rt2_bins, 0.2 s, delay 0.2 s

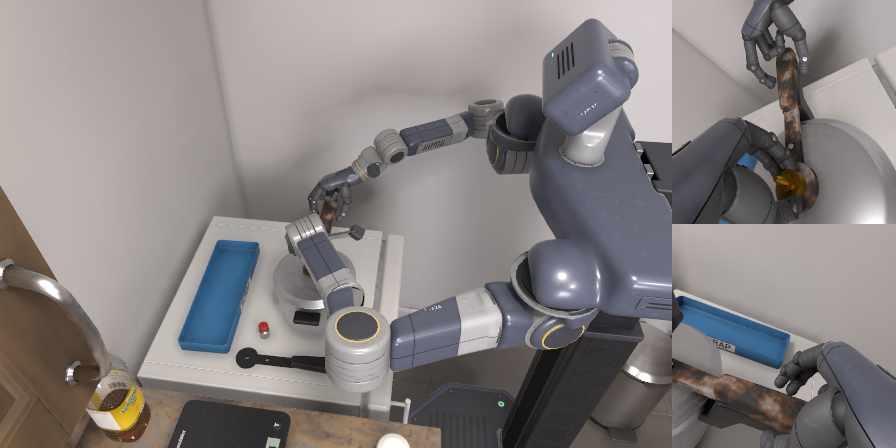R 501 -228 1005, 17 35 -92, 98 -4 17, 44, tips 15 17 124, 24 76 126, 6 77 125, -10 40 66, -21 39 60. L 506 -48 1013, 0 0 -100, -31 95 0, 21, tips 14 -29 124, 24 -65 125, 6 -64 125, -10 -41 57, -21 -41 52. Base. Camera 312 736 1894, 13 -72 -68, -99 -15 -2

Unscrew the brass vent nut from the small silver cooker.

0 128 128 128 128 128 128 138 128 128 128 128 128 128 128 128 128 128 128 128 128 128 128 128 128 127 129 128 173 240 128 128 128 128 128 128 128 128 128 128 127 127 128 128 128 128 128 128
